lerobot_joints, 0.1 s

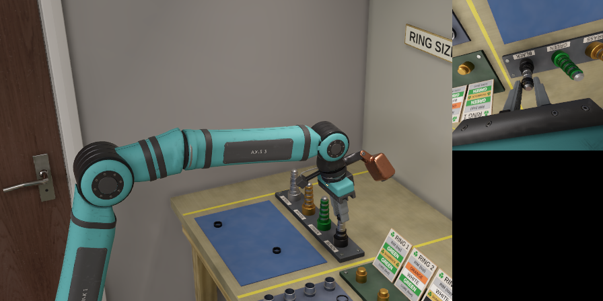R joints 1 11 87 1 71 -3, 813 -5 105, 20 1 -98, -3 100 0, 24. Camera 71 -1310 999, 29 86 -43, 94 -33 -4
{"j1.pos": 0.6, "j2.pos": 10.6, "j3.pos": 86.8, "j4.pos": 0.7, "j5.pos": 70.6, "j6.pos": -2.6, "grip.pos": 22}

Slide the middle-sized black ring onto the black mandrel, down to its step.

{"j1.pos": 0.6, "j2.pos": 10.7, "j3.pos": 89.1, "j4.pos": 0.7, "j5.pos": 68.1, "j6.pos": -2.6, "grip.pos": 13}
